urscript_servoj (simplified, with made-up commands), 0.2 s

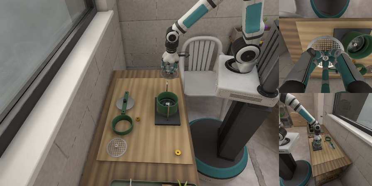R joints -9 8 129 -1 43 -42, 448 61 221, 0 -1 -100, 62 78 0, 12, tips 0 -14 146, 13 -4 147, 8 11 147, -8 11 146, -13 -5 146. Torso joints 728. Base. Camera 299 939 903, 28 -65 -70, -94 -33 -6
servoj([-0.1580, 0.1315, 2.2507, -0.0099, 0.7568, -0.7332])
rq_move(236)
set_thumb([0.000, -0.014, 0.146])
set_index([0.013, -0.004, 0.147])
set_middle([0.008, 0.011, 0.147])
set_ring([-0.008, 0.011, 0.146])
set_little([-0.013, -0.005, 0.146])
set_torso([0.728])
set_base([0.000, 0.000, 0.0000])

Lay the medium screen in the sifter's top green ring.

servoj([-0.2774, 0.1165, 2.2322, -0.0022, 0.7931, -0.6203])
rq_move(255)
set_thumb([0.000, 0.000, 0.137])
set_index([-0.008, 0.003, 0.132])
set_middle([-0.005, -0.007, 0.132])
set_ring([0.004, -0.006, 0.132])
set_little([0.007, 0.002, 0.132])
